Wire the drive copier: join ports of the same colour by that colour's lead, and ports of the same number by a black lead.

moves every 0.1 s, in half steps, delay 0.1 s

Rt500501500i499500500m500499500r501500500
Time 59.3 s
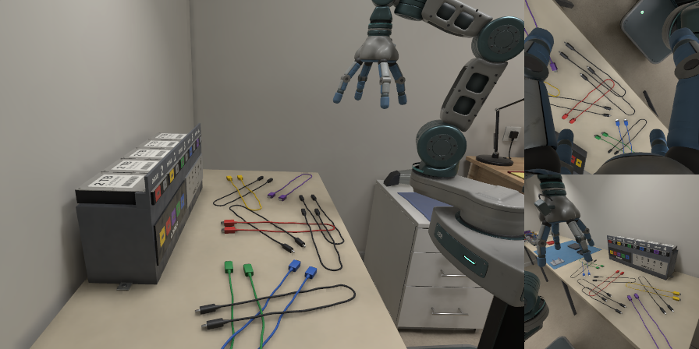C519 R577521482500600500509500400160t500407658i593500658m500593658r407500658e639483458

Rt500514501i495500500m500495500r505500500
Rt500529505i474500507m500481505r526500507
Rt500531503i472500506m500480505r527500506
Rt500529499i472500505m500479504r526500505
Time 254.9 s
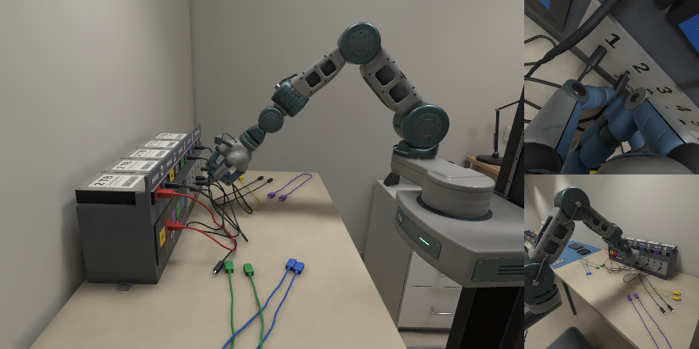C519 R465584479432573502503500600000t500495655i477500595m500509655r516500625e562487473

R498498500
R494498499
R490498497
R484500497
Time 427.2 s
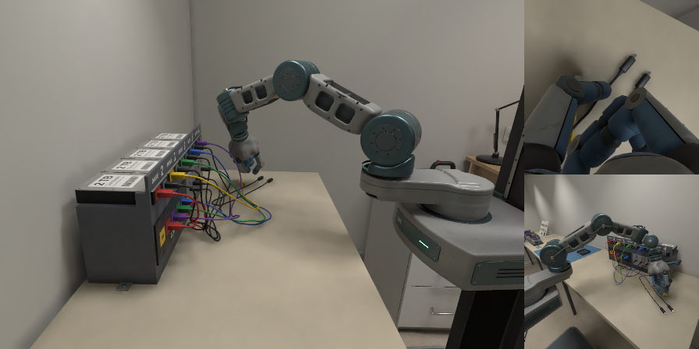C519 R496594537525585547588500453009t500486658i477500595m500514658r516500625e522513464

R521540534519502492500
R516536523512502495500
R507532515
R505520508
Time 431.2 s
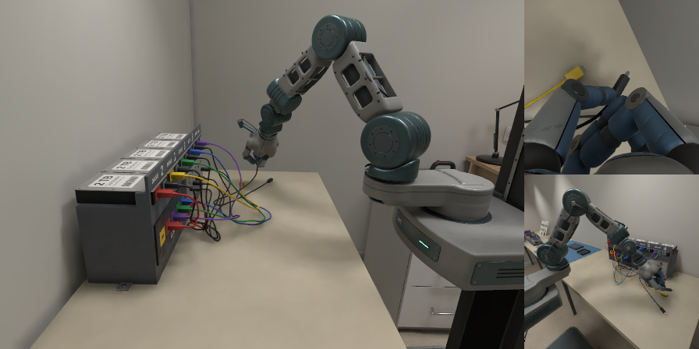C519 R498584535472575559591500542000t500495655i477500595m500509655r516500625e548484456

R497490484500460500500
R496490482500460502500
R496488482500460502500
R496490482500462502500
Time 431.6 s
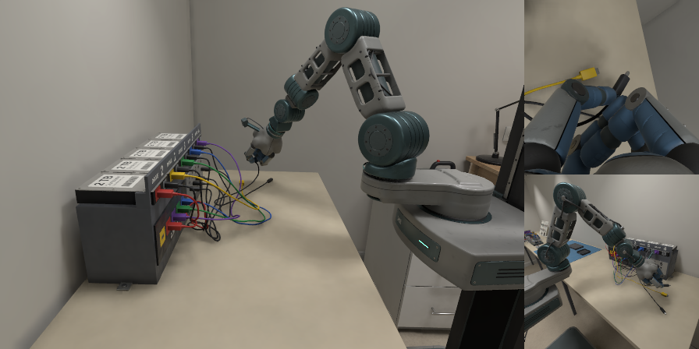C519 R496581531456575549574499567000t500495655i477500595m500509655r516500625e555481458

R494492479500462502500
R494494477500460500500
R492494475500460500500
R490494473500460502500
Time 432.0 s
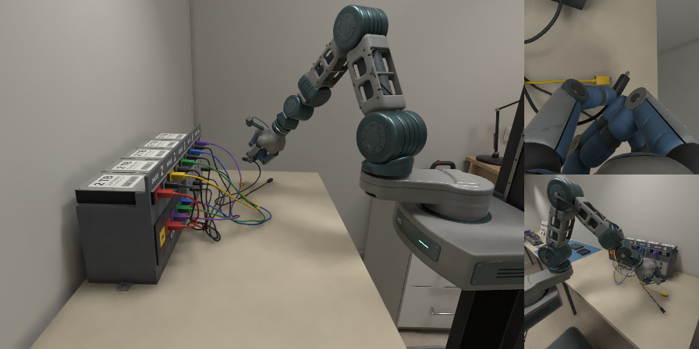C519 R495580526444575536553499585000t500494655i477500595m500509655r516500625e560479463

R490494471500460502500
R492494473500460502500
R490496473498460502500
R488496471498460502500
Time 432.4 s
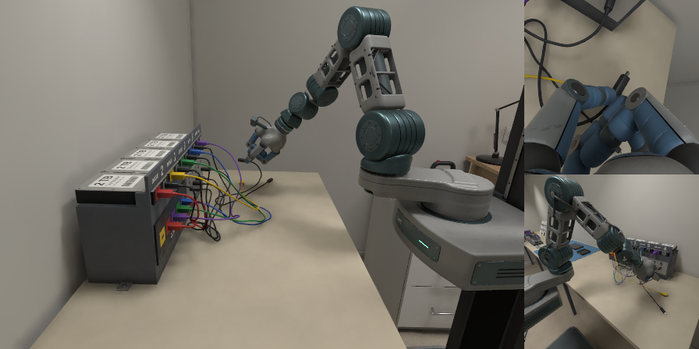C519 R492578519435574518526500597000t500494655i477500595m500509655r516500625e563479469

R483496468500462500500
R465500467500472500500
R451506466500482500500
R462506475
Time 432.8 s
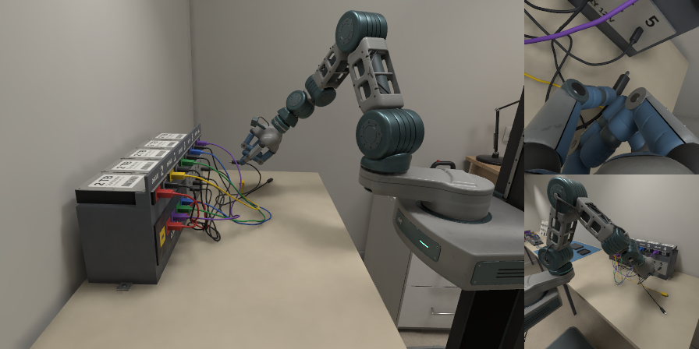C519 R485579512433574503504500600000t500494655i477500595m500509655r516500625e561481472

hold
R500498500498500502500
hold
hold
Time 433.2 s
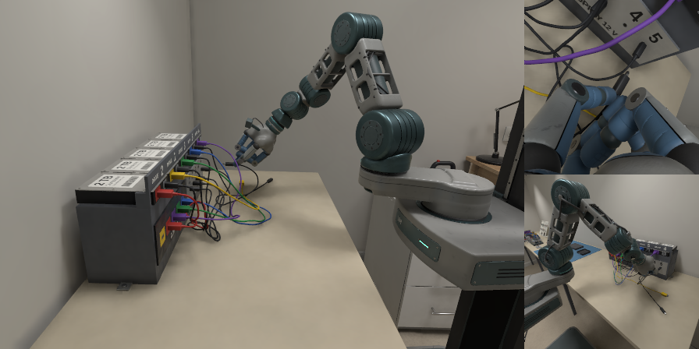C519 R484579510432573502503500600000t500494655i477500595m500509655r516500625e560482472

hold
hold
R476500494500500498500
R453502486500500496500
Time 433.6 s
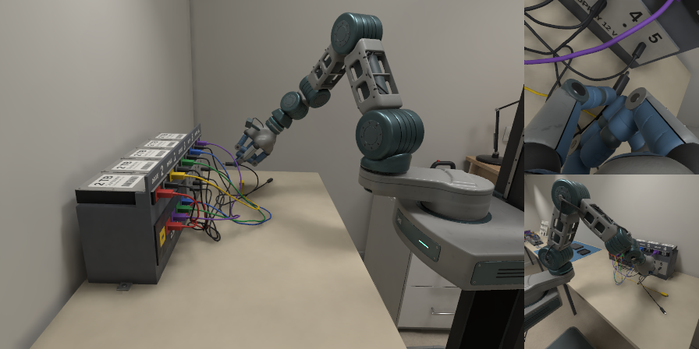C519 R482579510432574502504500600000t500494655i477500595m500509655r516500625e559482472

R446504477
R454506476500500498500
R462508475
R466510473
